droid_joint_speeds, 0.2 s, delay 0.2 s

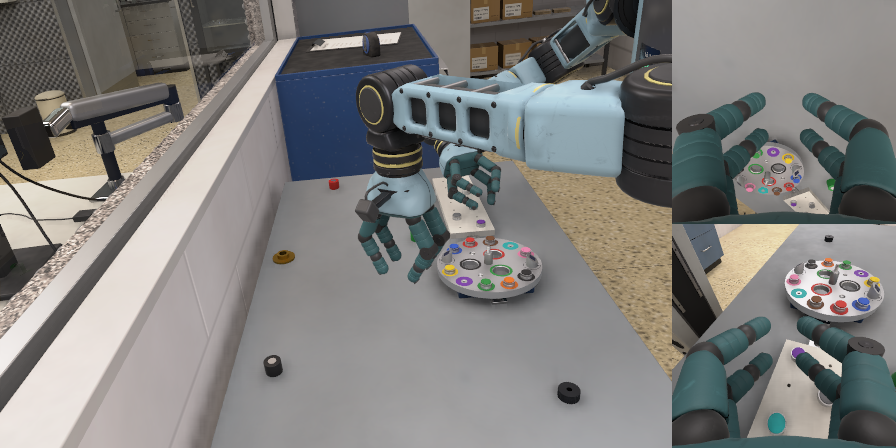R joints 5 59 -28 97 124 -82 -13, 326 -193 65, -29 87 -39, 95 32 0, 21, tips 19 -19 131, 19 19 131, -19 19 131, -19 -19 131. L joints 86 38 -90 92 -94 88 21, 507 153 145, 0 1 -100, 84 -54 0, 30, tips 18 23 131, 19 -23 131, -19 -22 131, -19 23 131. Torso joints 657. Base. Camera 540 767 531, 7 -88 -46, -99 -2 -11

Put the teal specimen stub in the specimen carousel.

[0.11, -0.14, -0.08, -0.32, -0.13, -0.14, -0.16, 0.81, 0.000, 0.000, 0.000, 0.000, 0.000, 0.000, 0.000, 0.000, 0.000, 0.000, 0.000, 0.000, 0.00, 0.00, 0.00, 0.00, 0.00, 0.00, 0.00, 0.73, 0.000, 0.000, 0.000, 0.000, 0.000, 0.000, 0.000, 0.000, 0.000, 0.000, 0.000, 0.000, 0.000, 0.000, 0.000, 0.00]
